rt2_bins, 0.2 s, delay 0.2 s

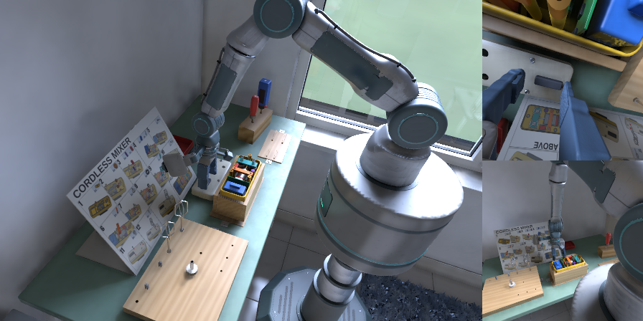R 552 -11 837, 1 6 -100, 13 99 7, 63. Base. Camera 351 767 1661, 8 -75 -66, -97 -20 10

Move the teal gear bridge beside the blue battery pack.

0 113 120 156 129 129 164 38 128 128 128
